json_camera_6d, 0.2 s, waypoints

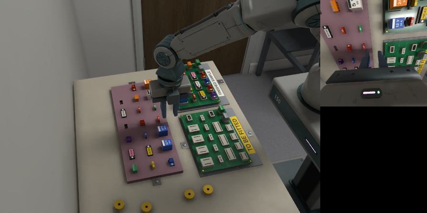R 29 18 940, 1 71 71, 98 -16 15, 25. Base. Camera 730, 0 -70 -71
{"arm": {"position": [0.029, 0.018, 0.940], "rotation": [-0.218, -0.690, 0.690, 0.976, -0.163, 0.146], "gripper": 0.025}, "base": [0.000, 0.000, 0.000]}

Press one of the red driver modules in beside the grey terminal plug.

{"arm": {"position": [-0.025, 0.019, 0.940], "rotation": [-0.219, -0.688, 0.692, 0.976, -0.159, 0.151], "gripper": 0.025}, "base": [0.000, 0.000, 0.000]}
